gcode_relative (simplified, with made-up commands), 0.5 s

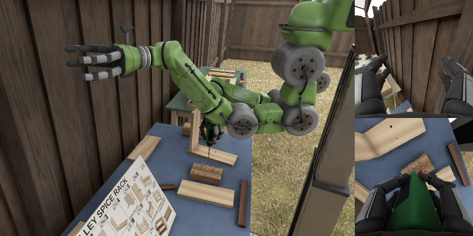R 381 7 207, 0 2 -100, -93 37 0, 18, tips 19 -16 145, 18 17 145, -18 18 146, -18 -18 145. L 522 585 658, 44 90 3, 90 -44 2, 113, tips 18 65 146, 18 -64 147, -18 -64 147, -18 65 147. Base. Camera 50 965 790, 43 -79 -43, -87 -49 3

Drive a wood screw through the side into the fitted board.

T1 G91 G1 X-0.2 Y-0.5 Z-27.8 A0.2 B0.7 C0.0 S2.9
T1 M100 (index) 0.0 0.0 -1.0
